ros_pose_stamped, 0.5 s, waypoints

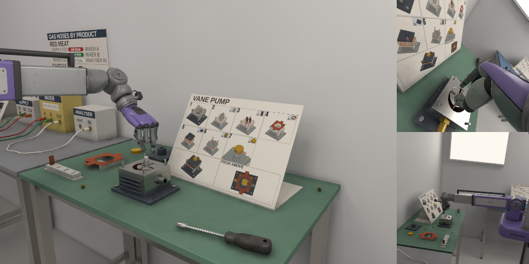R 714 -116 951, 0 -3 -100, 21 -98 3, 7, tips 15 28 122, 15 65 123, 6 36 87, -9 32 78, -18 32 70. Base. Camera 193 -888 1235, 67 70 -25, 72 -69 -1
pose: {position: {x: 0.7137, y: -0.1160, z: 0.9507}, orientation: {x: 0.995, y: 0.103, z: -0.002, w: 0.015}}
gripper: {position: 0.0075}
thumb: {thumb_x: 0.0152, thumb_y: 0.0281, thumb_z: 0.1222}
index: {index_x: 0.0155, index_y: 0.0650, index_z: 0.1226}
middle: {middle_x: 0.0059, middle_y: 0.0361, middle_z: 0.0868}
ring: {ring_x: -0.0085, ring_y: 0.0316, ring_z: 0.0781}
little: {little_x: -0.0182, little_y: 0.0322, little_z: 0.0701}
base: {forward: 0.0000, left: 0.0000, turn_left: 0.000}

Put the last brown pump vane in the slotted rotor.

pose: {position: {x: 0.6794, y: -0.0381, z: 1.0063}, orientation: {x: 0.992, y: 0.129, z: -0.002, w: 0.016}}
gripper: {position: 0.0054}
thumb: {thumb_x: 0.0152, thumb_y: 0.0304, thumb_z: 0.1218}
index: {index_x: 0.0156, index_y: 0.0650, index_z: 0.1225}
middle: {middle_x: 0.0069, middle_y: 0.0361, middle_z: 0.0868}
ring: {ring_x: -0.0085, ring_y: 0.0314, ring_z: 0.0776}
little: {little_x: -0.0178, little_y: 0.0324, little_z: 0.0705}
